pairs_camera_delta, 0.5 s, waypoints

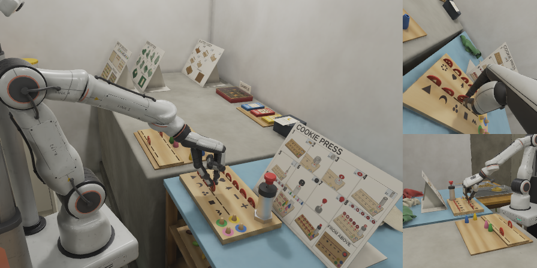R 40 161 1113, 18 97 16, 94 -21 27, 0, tips 22 56 176, 23 75 178, 9 64 89, -14 61 79, -31 59 72. Base. Camera 1520, 6 -90 -44

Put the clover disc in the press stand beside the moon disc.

position x=-1 y=+6 z=+2 rotation rx=+0.8 ry=-0.9 rz=+0.2 thumb thumb_x=+2 thumb_y=+10 thumb_z=-3 index index_x=+2 index_y=-10 index_z=-3 middle middle_x=+0 middle_y=+0 middle_z=+0 ring ring_x=+0 ring_y=+0 ring_z=+0 little little_x=+1 little_y=+0 little_z=+0 | base forward=+0 left=+0 turn_left=+0.0
